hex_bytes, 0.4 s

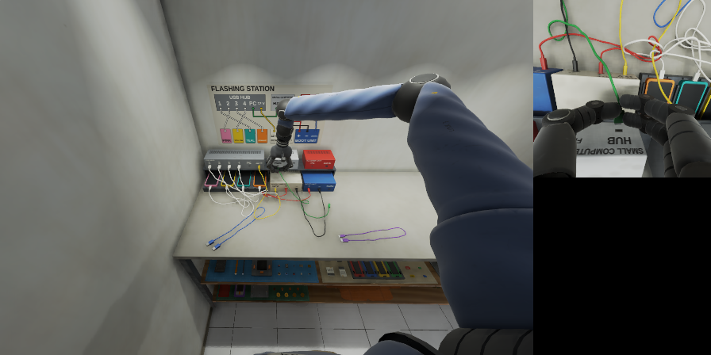R 63 619 789, -8 99 8, -100 -8 -1, 0, tips 0 -14 159, 15 5 158, -15 12 161. Base. Camera 755, 0 65 76, 100 0 0

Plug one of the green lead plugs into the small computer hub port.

79680A8377B67C4858FFF800800800800800800800800800800800803
